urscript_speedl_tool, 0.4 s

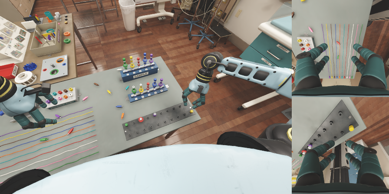R 230 500 250, -16 90 -40, 93 0 -37, 26, tips 19 -21 131, 19 21 131, -19 21 131, -19 -21 131. L -344 355 139, 1 100 0, 35 0 -94, 61, tips 18 38 131, 19 -39 131, -19 -38 131, -19 38 131. Base. Head -10 60. Camera 609, 0 87 50, 100 0 0

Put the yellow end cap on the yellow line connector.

speedl(in_tool([0.041, 0.052, 0.116, 0.00, 0.00, 0.00]), a=5) # right
rq_move(196) # right
set_thumb([0.000, 0.000, 0.000]) # right
set_index([0.000, 0.000, 0.000]) # right
set_middle([0.000, 0.000, 0.000]) # right
set_ring([0.000, 0.000, 0.000]) # right
speedl(in_tool([0.001, 0.000, 0.000, 0.00, 0.00, 0.00]), a=5) # left
rq_move(117) # left
set_thumb([0.000, 0.000, 0.000]) # left
set_index([0.000, 0.000, 0.000]) # left
set_middle([0.000, 0.000, 0.000]) # left
set_ring([0.000, 0.000, 0.000]) # left
set_base([0.000, 0.000, 0.000])
set_head([0.00, 0.00])
